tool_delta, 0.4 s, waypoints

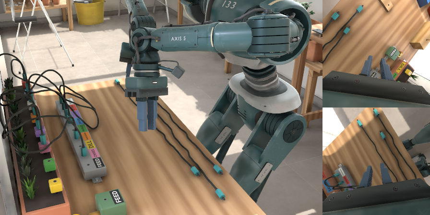R -96 571 1318, -20 93 31, 98 19 6, 24. L -34 523 900, 1 93 -38, -62 -29 -73, 24. Base. Camera 688, 0 46 89, 100 0 0

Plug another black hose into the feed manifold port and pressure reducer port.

R534532545500532473500 L568434562501531542500 B500500500
